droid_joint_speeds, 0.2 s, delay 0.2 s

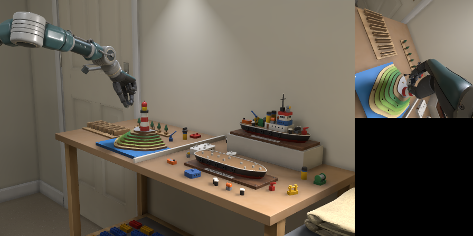R joints 46 101 -63 98 88 -33 -18, 447 -555 972, 6 -30 -95, 97 25 -2, 16, tips 15 30 124, 24 59 126, 6 61 125, -10 43 56, -22 41 51. Torso joints 723. Base. Camera -860 -1632 1279, 82 53 -21, 54 -84 0

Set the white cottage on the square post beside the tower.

[-0.01, -0.25, -0.09, 0.10, -1.49, -0.43, 1.52, 0.99, -0.001, 0.009, -0.005, 0.000, 0.000, 0.000, 0.000, 0.000, 0.000, 0.000, 0.000, 0.000, 0.000, 0.000, 0.000, 0.000, 0.000, 0.000, 0.00]
